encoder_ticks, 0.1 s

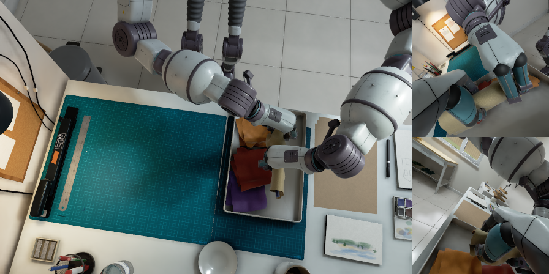R joints 62 6 -54 95 52 -65 -21, 612 279 89, 4 19 -98, 17 96 20, 7, tips 22 45 152, 30 71 154, 6 72 154. L joints 83 53 -68 86 102 -69 -65, 720 281 93, 0 6 -100, -3 100 6, 11, tips 22 -43 152, 29 -73 154, 6 -75 154. Torso joints 467. Base. Camera 951 76 1038, -29 -3 -96, -14 99 1
2754,2120,1435,3127,2636,1309,1814,7,22,45,152,30,71,154,6,72,154,2993,2650,1280,3024,3211,1263,1306,11,22,-43,152,29,-73,154,6,-75,154,467,0,0,2048

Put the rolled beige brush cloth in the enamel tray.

2756,2112,1427,3108,2628,1311,1811,6,21,44,152,30,70,153,6,72,154,2991,2647,1273,3013,3210,1267,1295,9,22,-44,152,29,-72,153,6,-75,154,468,0,0,2048
